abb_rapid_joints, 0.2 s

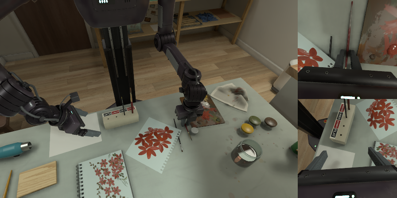R joints 52 58 -74 94 -69 13 8, 396 -189 114, -21 52 -83, 93 37 0, 110. L joints -1 0 3 91 -19 -89 11, 443 221 12, 0 0 -100, 8 100 0, 16. Torso joints 795. Base. Camera 808 -70 658, -64 19 -74, 28 96 1
T_ROB_R: MoveAbsJ [51.9,57.6,-74.2,93.7,-68.6,13.2,8.0], vmax, fine, tool0;
T_ROB_R: g_MoveTo 110.0;
T_ROB_L: MoveAbsJ [-1.2,0.2,3.0,90.6,-18.6,-89.5,11.2], vmax, fine, tool0;
T_ROB_L: g_MoveTo 16.2;
Set_torso [795.5];
Set_base [0.0,0.0,0.0];

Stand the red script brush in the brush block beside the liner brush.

T_ROB_L: MoveAbsJ [-1.1,0.2,2.9,90.5,-18.6,-89.4,11.3], vmax, fine, tool0;
T_ROB_L: g_MoveTo 0.3;
